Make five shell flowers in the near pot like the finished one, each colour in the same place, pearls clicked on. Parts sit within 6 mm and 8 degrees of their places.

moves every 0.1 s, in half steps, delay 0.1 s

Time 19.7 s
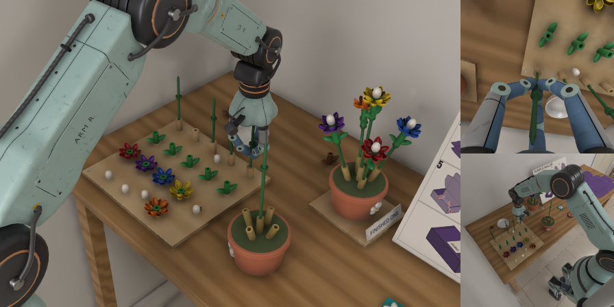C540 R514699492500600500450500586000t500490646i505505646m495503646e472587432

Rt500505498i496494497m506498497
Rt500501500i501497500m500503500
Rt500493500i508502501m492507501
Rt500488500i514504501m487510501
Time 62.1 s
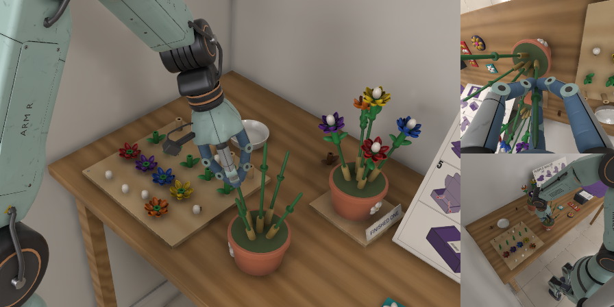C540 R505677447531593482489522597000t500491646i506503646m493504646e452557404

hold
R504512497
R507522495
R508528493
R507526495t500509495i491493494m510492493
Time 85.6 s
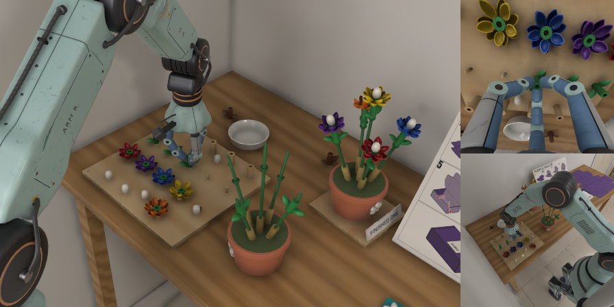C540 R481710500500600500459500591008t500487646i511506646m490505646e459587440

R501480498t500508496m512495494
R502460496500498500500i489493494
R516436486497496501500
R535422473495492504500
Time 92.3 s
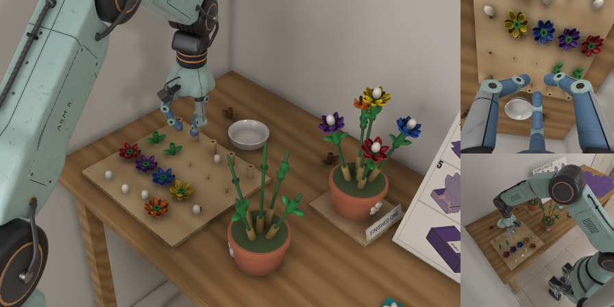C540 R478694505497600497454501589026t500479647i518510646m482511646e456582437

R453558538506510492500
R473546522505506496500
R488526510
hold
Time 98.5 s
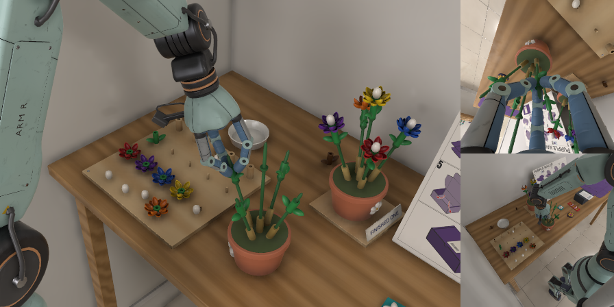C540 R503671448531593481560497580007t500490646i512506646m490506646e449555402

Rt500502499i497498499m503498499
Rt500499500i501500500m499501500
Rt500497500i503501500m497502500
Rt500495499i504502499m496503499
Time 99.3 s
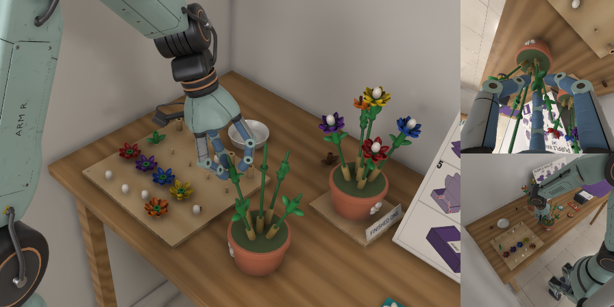C540 R503671448531593481560497580026t500479646i519510646m482511646e449555402

hold
R488468505
R476440515
R467450532502500501500
R461480552503500504500
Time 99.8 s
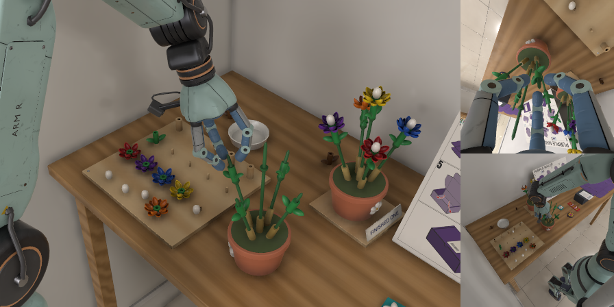C540 R500663450531593481560496580026t500479646i519510647m482511646e446554399

R457508573503498508500
R454526584505498512500
R452536588507500513500
R455540585508500511500
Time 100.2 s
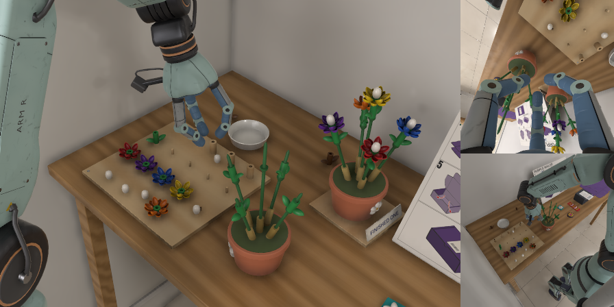C540 R491664464527595483559498581026t500479646i519510647m482511646e447556406

R456544583508498511500
R456548583509498514500
R456548583509500514500
R459548582510500512500
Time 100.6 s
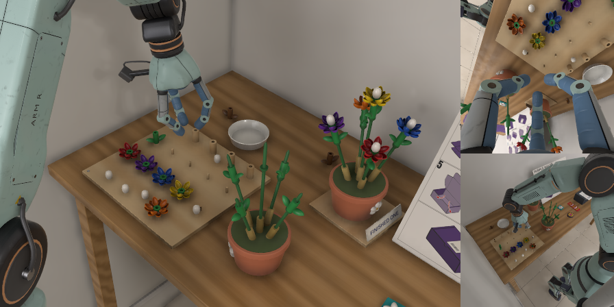C540 R481674482518598488559499581026t500479646i519510647m482511646e449564419

R459550582510498512500
R457552582509498514500
R458554580509498514500
R460556581510500512500
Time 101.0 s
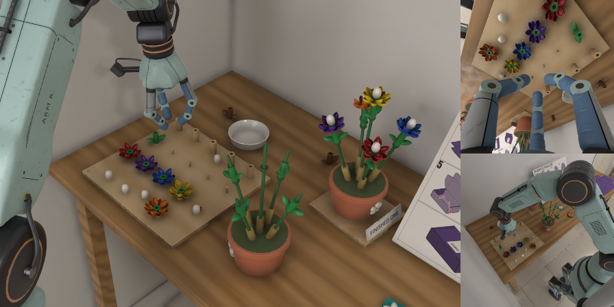C540 R471685500510599493559500581026t500479646i519510647m482511646e449574433

R462558577508500511500
R467562568506500510500
R476558551505500507500
R486546531505498503500
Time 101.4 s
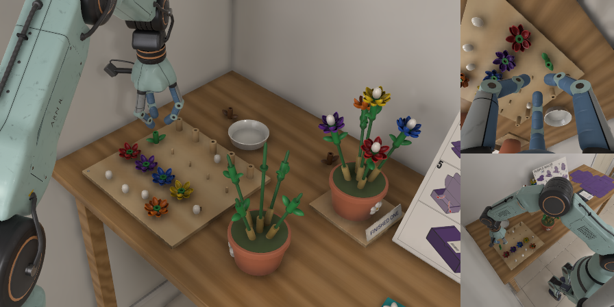C540 R463698517501600498559501581026t500479646i519510647m482511646e448588445

R494524512
hold
hold
hold
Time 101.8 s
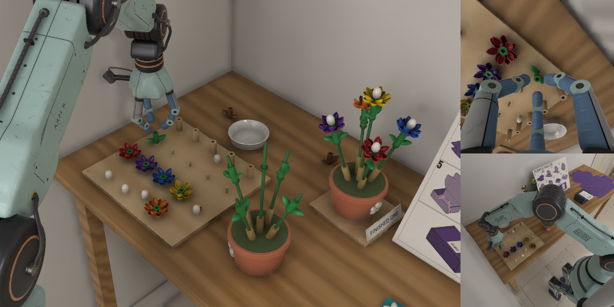C540 R461704521500600500558500582026t500479646i519510647m482511646e448593448

R502500501
R502502501
R500516500
R500528500t500504501i495498500m504497500
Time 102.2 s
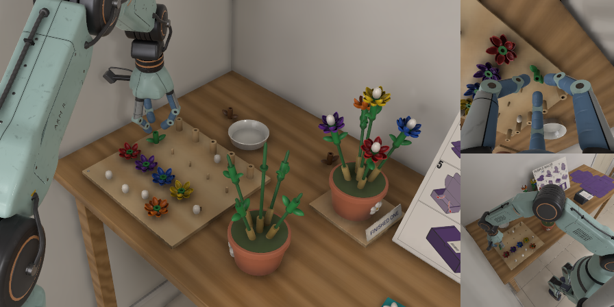C540 R461704521500600500558500582026t500479646i519510647m482511646e448593448

R500530500
R499524502t500504500i495498500m504497500
Rt500506500i495497500m504497500
R500504500i495497500m504498500
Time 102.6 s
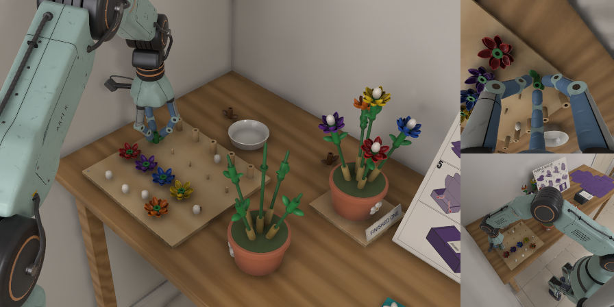C540 R461710521500600500558500582017t500483647i514508647m486508647e448596450

Rt500505500i495497500m504498500
Rt500504500i497498500
Rt500504498i495497497m505497497
Rt500507495i490494493m509494494
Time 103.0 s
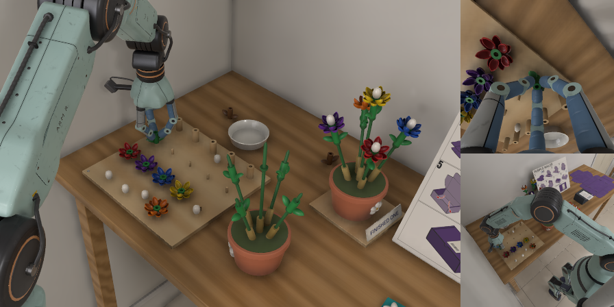C540 R461710521500600500558500582010t500488648i511506648m488507647e448596450

Rt500510494i487492491m513492492
Ri488493493m512493493
R500496500
R500480500
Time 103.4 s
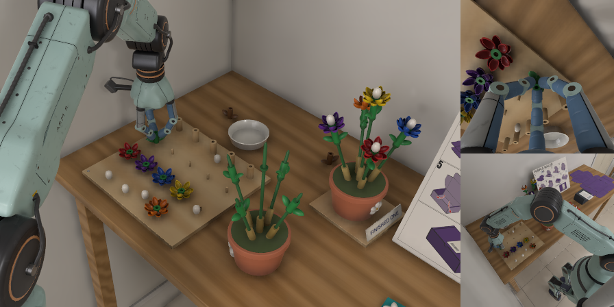C540 R461710521500600500558500582007t500488646i509505646m489506646e448596450

R502460496
R513438480500496500500
R526424459500490500500
R538420441500478500500
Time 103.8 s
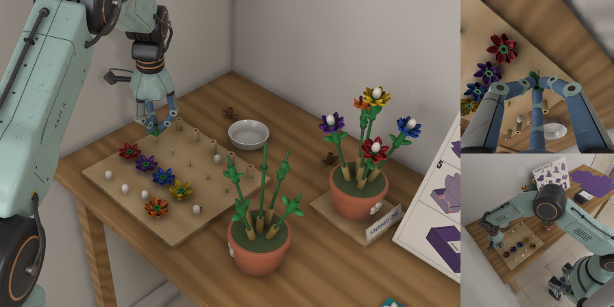C540 R462702519500600500557500582007t500488646i509505646m489506646e449591447

R544426433498468499500
R548428430498464499500
R549430428497464501500
R550432427497464501500
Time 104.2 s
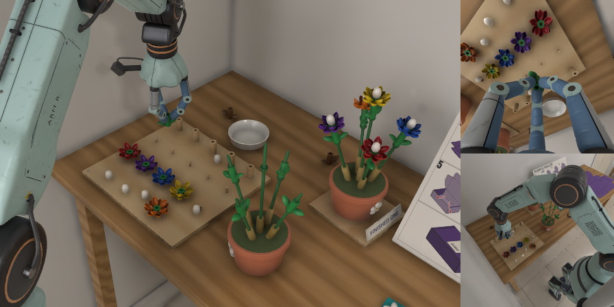C540 R471685505501600500538499592007t500488646i509505646m489506646e451575433

R551430425498462499500
R551432425498462499500
R551434425498464499500
R550436427498464499500
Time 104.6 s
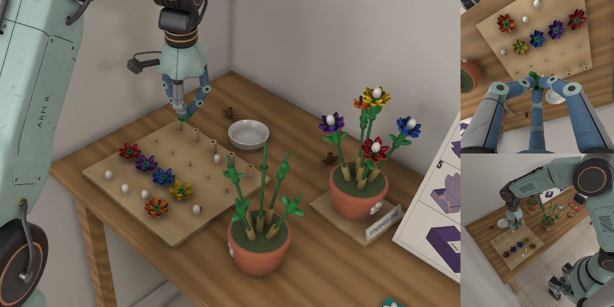C540 R482670489500600500511500599007t500488646i509505646m489506646e452564418

R551434425498462499500
R551436425498462499500
R551438425498464499500
R552436423498464499500
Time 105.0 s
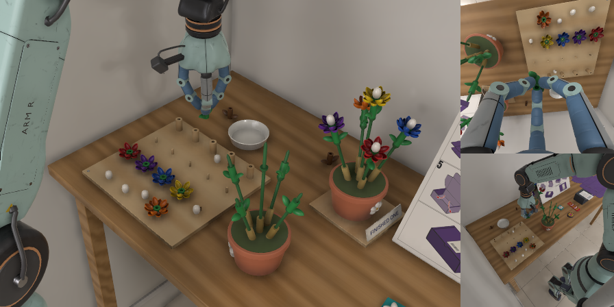C540 R493656473500600500484500599007t500488646i509505646m489506646e451557404

R552436423498464499500
R554438422498462499500
R554442422498462499500
R553446424498468499500
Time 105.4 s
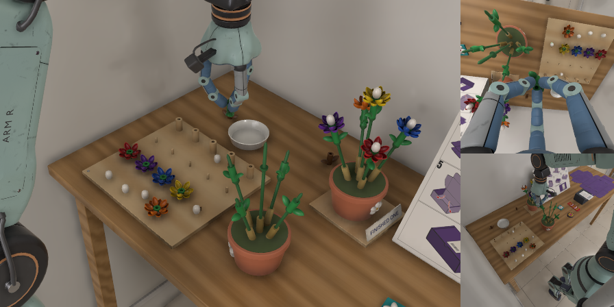C540 R504642456500600501457499590007t500488646i509505646m489506646e448552393

R553450424498472499500
R541472438498482499500
R529494458498492499500
R516502479
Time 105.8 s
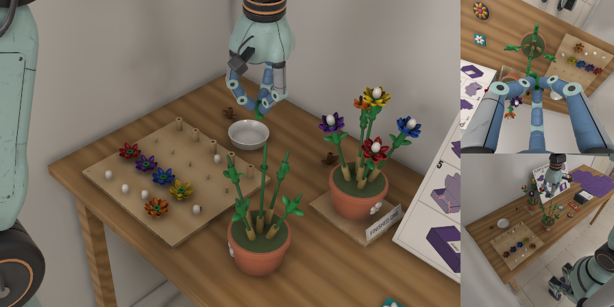C540 R515632439500600501440499580007t500488646i509505646m489506646e446551388

hold
hold
hold
R501520503
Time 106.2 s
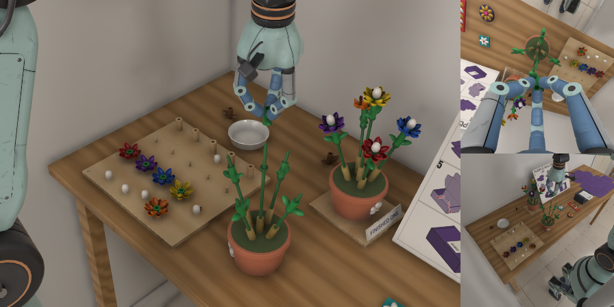C540 R516632437500600500439500579007t500488646i509505646m489506646e446551388

R501538503501498498500
R500540500501496498500
R498534499
R500528500501498498500
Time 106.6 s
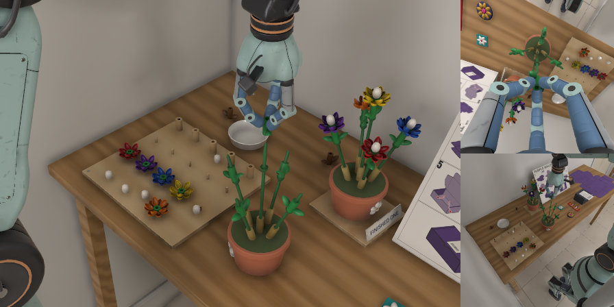C540 R517639438501600500438500578007t500488646i509505646m489506646e447551389

R500524500
R500530500
R500536500
R500544500t500509496i489494494m512492493
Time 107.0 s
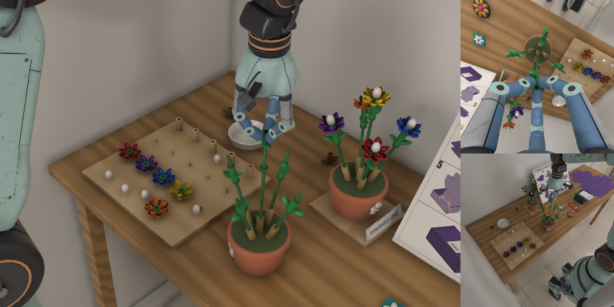C540 R517645438502600501437500578007t500488646i509505646m489506646e448552389

R500544500
R500536500
R500524500
R498512499t500508496i491495495m510494494
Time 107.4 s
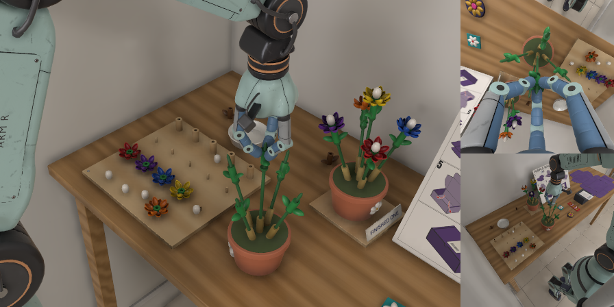C540 R517654438501600501437500578007t500488646i509505646m489506646e451553391

Rt500506497i493496496m508495495
hold
hold
Rt500505498i494497497m507496497
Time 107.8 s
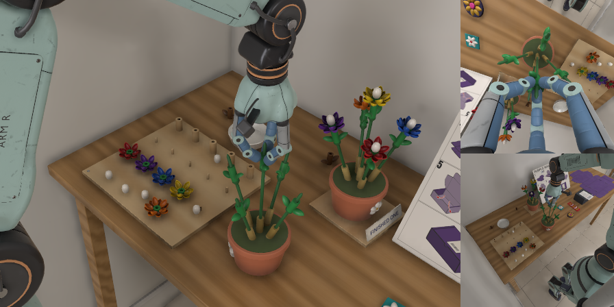C540 R516655437502600501437500578008t500488646i510506646m489506646e451553392

Rt500502499i498499499m502499499
Rt500499500i501500500m499500500
Rt500497500i503501500m497501500
Rt500495500i504502500m496502500
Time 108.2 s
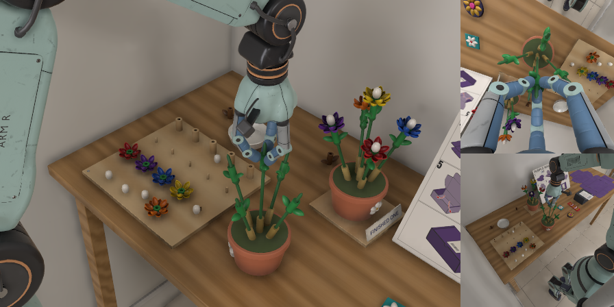C540 R516655437502600501437500578010t500487647i510506647m488506647e451553391

Rt500492500i508505500m493504500
Rt500494500i506504500m496503500
Rt500497500
hold
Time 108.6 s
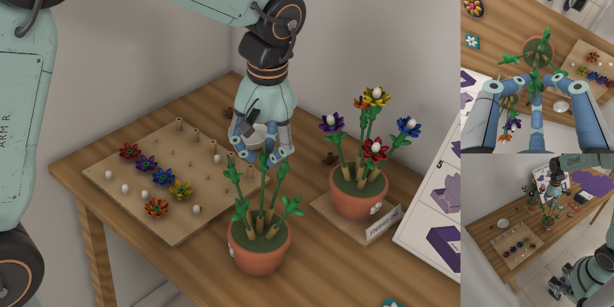C540 R516655437502600501437500578024t500479647i517510646m482509646e451553392

Rm500501500
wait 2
R500466500m499500500
R497434501t500494500i505503500m495503500
R487436504t500485500i513508500m486508500
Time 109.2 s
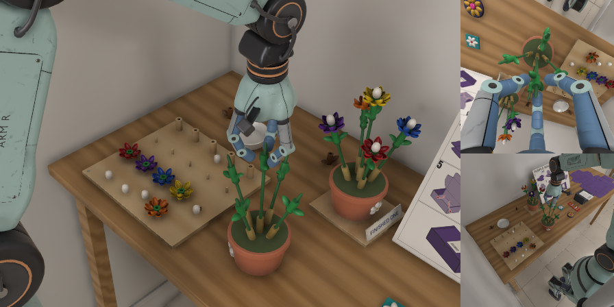C540 R517652438502600501437500578026t500479647i518511647m482511646e450552391

R473460513
R453502525500496500500
R440538532499492502500i504502500m497502500
R434560535499492502500
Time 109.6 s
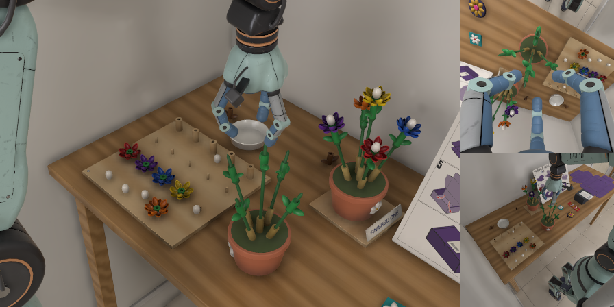C540 R511644440502600501436501577055t500464647i530518647m469518647e445551388

R434570535502492501500
R435576534502490501500
R440576532499490502500
R440578532499492502500
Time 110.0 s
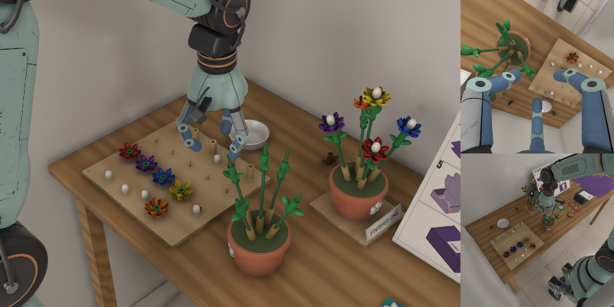C540 R496659448501600501431501573057t500464647i532518647m469518647e445551391

R442578533502492501500
R443576531502490501500
R444578529500490500500
R444580529499492502500
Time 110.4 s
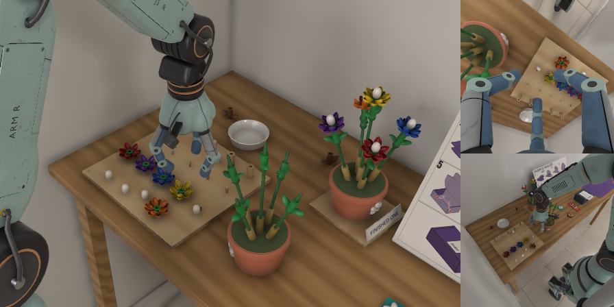C540 R483676455501600500426501568057t500464647i532518647m469518647e448554399

R446582530501492503500
R448582529502492501500
R456578524502492501500
R469564516
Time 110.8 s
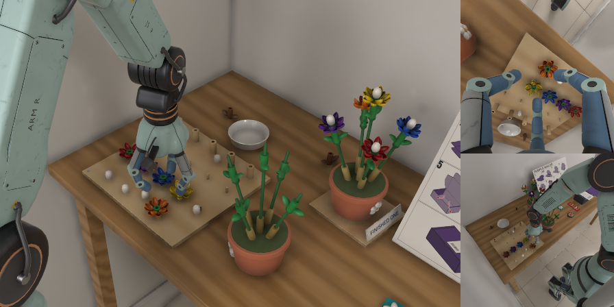C540 R471694462501600500422501563057t500464647i532518647m469518647e451561413

R484548510
R493526505
R497508501500498500500
hold
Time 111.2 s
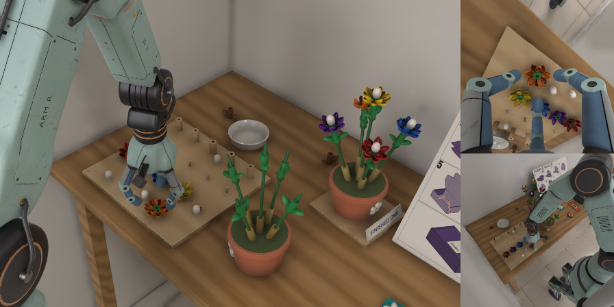C540 R467705464500600500421500561057t500464647i532518647m469518647e453567422

hold
R500516500
R500532500
R500534500
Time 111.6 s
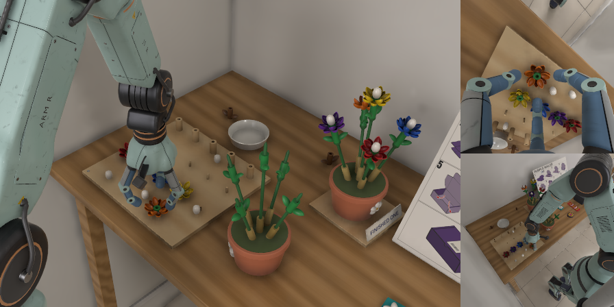C540 R467706464500600500420500561057t500464647i532518647m469518647e453567422

R500526500
R501514498
hold
hold
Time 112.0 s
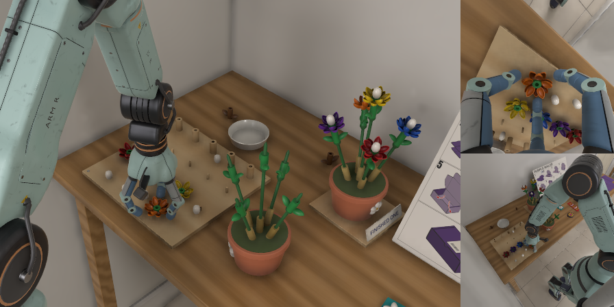C540 R467712464500600500421500561057t500464647i532518647m469518647e455571426

Rt500506500i495497500m505497500
Ri491495500m509495500
Rt500506500i496497500m504497500
Rt500506500i499499500m504497500
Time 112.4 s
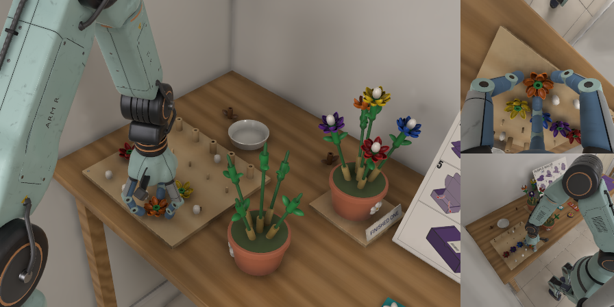C540 R467712464500600500421500561046t500469647i527516647m473515647e455571426

Rt500503499i497498499m503498499
hold
Rt500501499i495498499
Rm503499499
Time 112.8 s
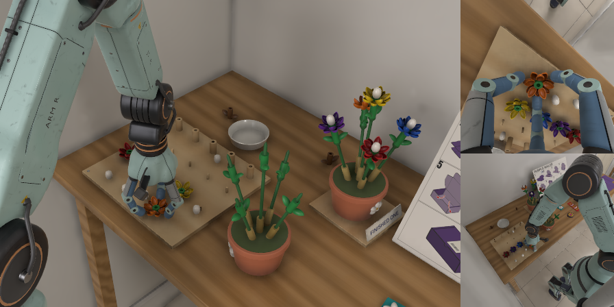C540 R467712464500600500420500561045t500470647i527516647m474515647e455571426

hold
R500502500
hold
R500502500
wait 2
R500484500t500504499i494497498m506499498
R500462500m507498498
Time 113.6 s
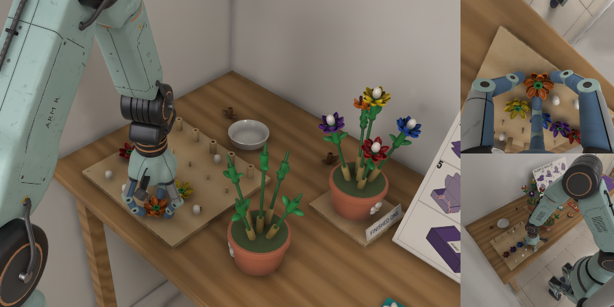C540 R467712464500600500420500561045t500470647i527516647m473515647e455571426

R501434498
R502412496501500503500
R507402495504500505500
R511396492505500507500
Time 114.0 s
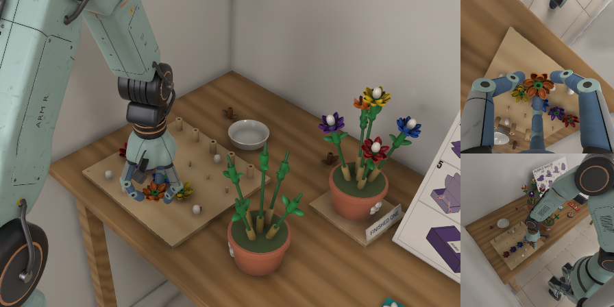C540 R467696464499600501420499561045t500470647i527516647m474515647e450560413

R516396490504500509500
R523398487504500509500
R529402484505500507500
R536404478505500507500
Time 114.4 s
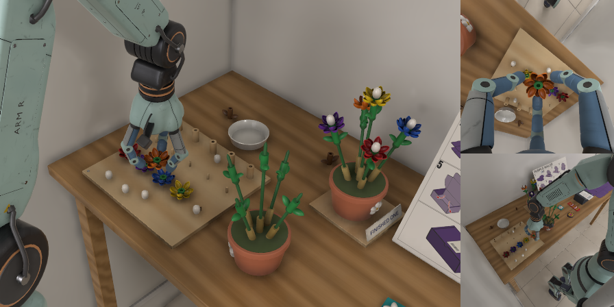C540 R470676462494600505421492561045t500470647i527516647m474515647e446554400

R546408472504500509500
R553418467504500509500
R565424462505500507500
R571436458505500507500
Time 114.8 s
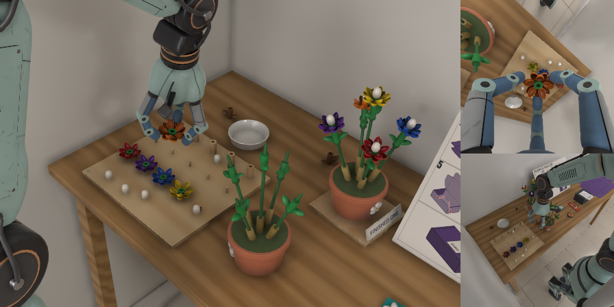C540 R480656456488599509422484560045t500470647i527516647m474515647e442550388

R579448453505500507500
R582462451505500507500
R589472447505500507500
R590482448503500506500
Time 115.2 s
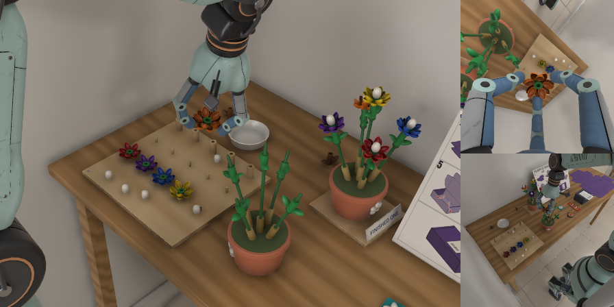C540 R499643444481597515423476559045t500470647i527516647m474515647e445551387

R591488446503500506500
R592490444505500507500
R591496446505500507500
R590502448503500506500
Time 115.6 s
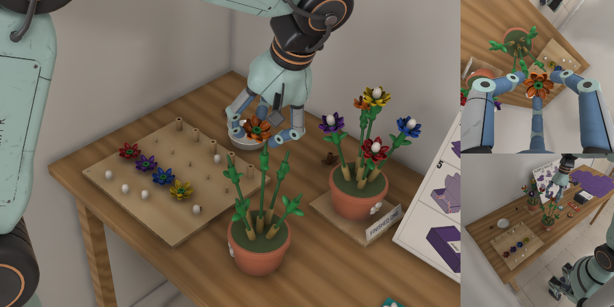C540 R516640434476595519424470558045t500470647i527516647m474515647e454553389

R587514451503500506500i493497498
R577528457503500506500
R547538475
R518540491
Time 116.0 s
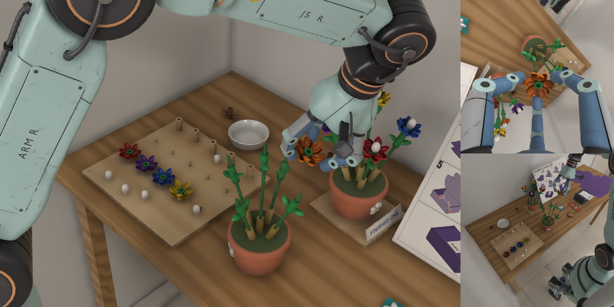C540 R535643423470593522426463557045t500470647i527516647m474515647e471561390

R501526498
R497510501
hold
hold
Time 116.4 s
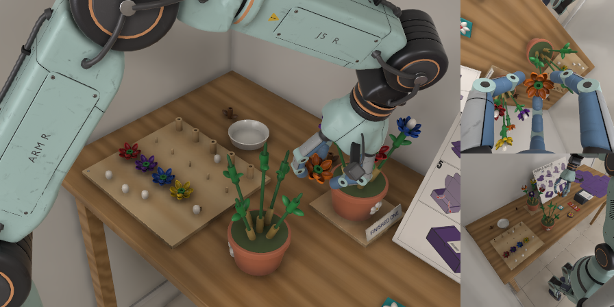C540 R537649422470593522426463557045t500470647i527516647m474515647e474562390

R495524504501500498500
R487548507503502499500
R485552508504502500500
R487542507
